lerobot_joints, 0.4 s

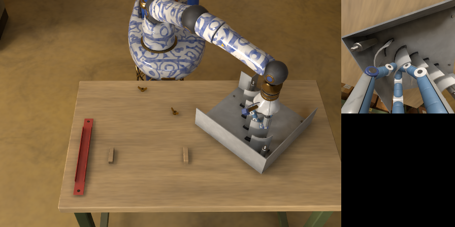R joints -21 56 36 51 -30 80 -129, 559 359 977, 1 1 -100, -100 3 -1, 0, tips 0 -11 146, 6 3 146, -5 3 146. Torso joints 527. Base. Camera 1424 13 2141, -62 2 -79, 2 100 1
{"j1.pos": -21.2, "j2.pos": 56.1, "j3.pos": 36.0, "j4.pos": 50.5, "j5.pos": -29.9, "j6.pos": 80.0, "j7.pos": -129.5, "grip.pos": 0, "thumb_x.pos": 0.0, "thumb_y.pos": -11.3, "thumb_z.pos": 146.2, "index_x.pos": 5.7, "index_y.pos": 3.5, "index_z.pos": 145.8, "middle_x.pos": -5.4, "middle_y.pos": 3.4, "middle_z.pos": 146.2, "t1.pos": 526.8, "forward.pos": 0.0, "left.pos": 0.0, "turn_left.pos": 0.0}

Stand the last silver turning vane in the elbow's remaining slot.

{"j1.pos": -21.0, "j2.pos": 57.0, "j3.pos": 35.6, "j4.pos": 52.2, "j5.pos": -30.2, "j6.pos": 77.7, "j7.pos": -128.9, "grip.pos": 0, "thumb_x.pos": 0.0, "thumb_y.pos": 0.0, "thumb_z.pos": 140.0, "index_x.pos": -8.0, "index_y.pos": -4.6, "index_z.pos": 136.3, "middle_x.pos": 8.7, "middle_y.pos": -5.6, "middle_z.pos": 136.8, "t1.pos": 526.8, "forward.pos": 0.1, "left.pos": 0.0, "turn_left.pos": 0.0}
